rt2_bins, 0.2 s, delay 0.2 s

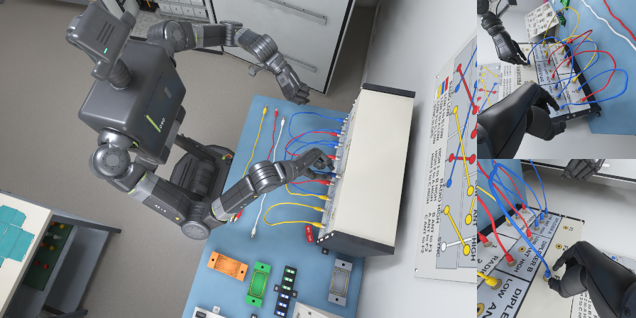R 617 -52 298, 87 -5 -48, 6 100 1, 6, tips 14 33 124, 16 62 125, 7 45 63, -10 43 56, -22 42 51. L 491 227 236, 73 24 -64, -31 95 0, 12, tips 15 -28 125, 15 -66 125, 6 -44 74, -10 -40 66, -21 -39 60. Base. Camera 529 -346 1150, -21 29 -93, 95 29 -12

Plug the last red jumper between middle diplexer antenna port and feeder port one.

0 112 118 121 129 133 108 229 129 128 128 128 129 128 128 128 130 128 127 130 128 128 129 128 128 128 128 128 128 231 128 126 128 128 130 127 128 128 128 128 128 128 128 128 128 128 128 128
